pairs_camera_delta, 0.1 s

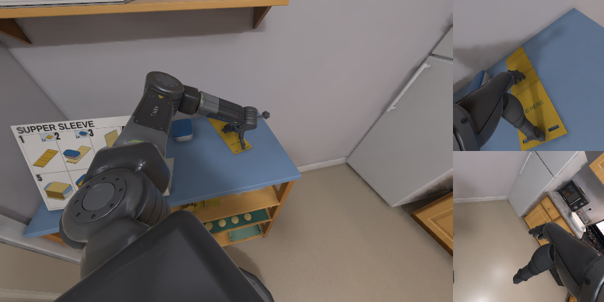R 504 241 76, 2 70 72, 73 -50 47, 96, tips 15 -12 123, 21 106 124, 4 106 125, -13 107 122, -28 104 102. L 50 -58 811, 1 69 72, 45 64 -62, 96, tips 15 24 116, 21 -118 117, 4 -121 117, -13 -119 114, -28 -116 94. Base. Head 47 45. Camera 1411, -2 -70 -72

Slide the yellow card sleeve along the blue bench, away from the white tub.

R: position x=+0 y=+0 z=+0 | L: position x=+17 y=+28 z=-25 rotation rx=-0.3 ry=+0.9 rz=+0.8 thumb thumb_x=+0 thumb_y=+0 thumb_z=+0 index index_x=+0 index_y=+1 index_z=+1 middle middle_x=+0 middle_y=+4 middle_z=+1 ring ring_x=+0 ring_y=+0 ring_z=+0 | base forward=+0 left=+0 turn_left=+0.0 | head pan=-0.1 tilt=+0.0
